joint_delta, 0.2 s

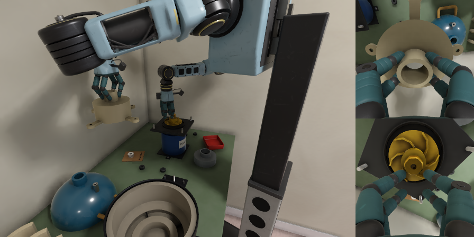R joints 44 19 -71 89 47 -89 -81, 426 -40 228, 0 0 -100, -81 59 0, 26, tips 18 -21 131, 19 21 131, -19 21 131, -19 -21 131. L joints 61 54 -62 106 75 -98 -34, 466 246 396, 0 0 -100, -17 99 0, 30, tips 18 23 130, 19 -23 130, -19 -24 130, -19 24 130. Torso joints 930. Base. Camera -153 628 594, 55 -73 -40, -80 -60 -1

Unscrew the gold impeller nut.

R500500500499500501499500t500500500i500499500m500500500r500500500 L501500501499501499499485t499475490i505540478m505543472r505458474 B500500500
